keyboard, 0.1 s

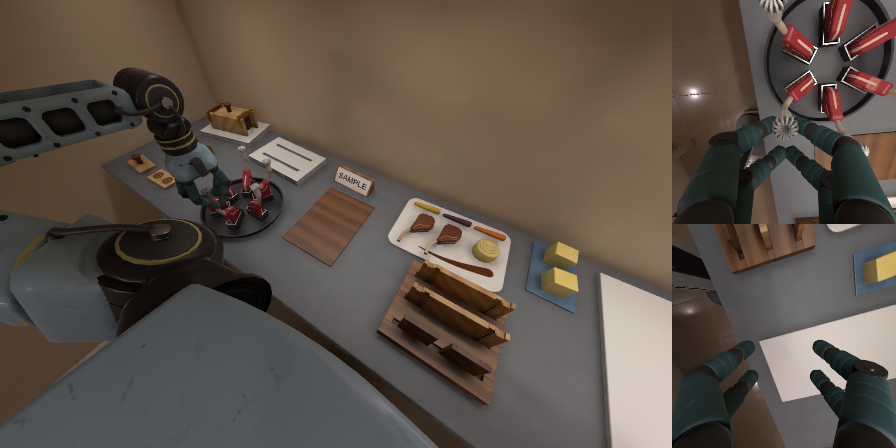R 441 310 -20, 0 100 0, 76 0 65, 59, tips 19 -38 131, 19 38 131, -19 37 131, -19 -37 131. L -283 369 366, 1 100 0, 64 0 77, 11, tips 19 15 131, 19 -12 131, -19 -4 131, -19 9 131. Base. Head 41 52. Camera 529, 0 78 62, 100 0 0

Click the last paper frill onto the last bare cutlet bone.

L> a1 f2 w1 x11
